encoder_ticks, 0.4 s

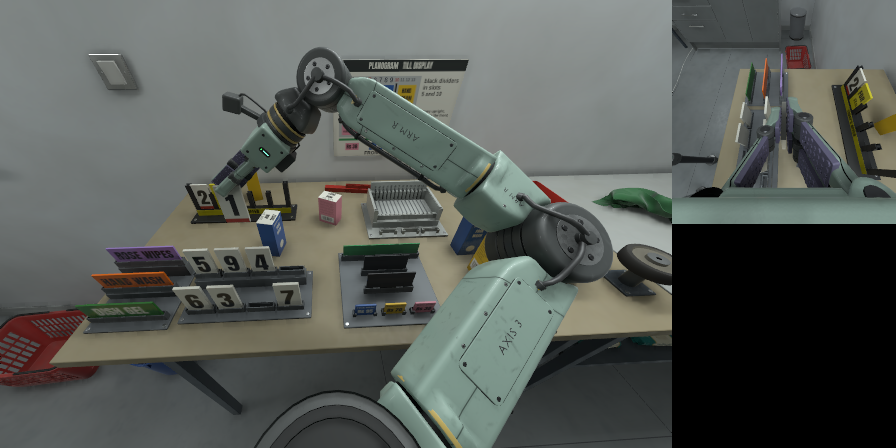R joints 54 104 -58 110 -40 69 -28, 600 206 239, -6 76 -64, 100 7 -1, 5. Torso joints 595. Base. Camera 241 1 454, 76 1 -65, 1 -100 0
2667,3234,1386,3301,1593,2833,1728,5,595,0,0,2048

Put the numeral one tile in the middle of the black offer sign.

2516,3256,1296,3090,1558,2856,1648,0,595,0,0,2048
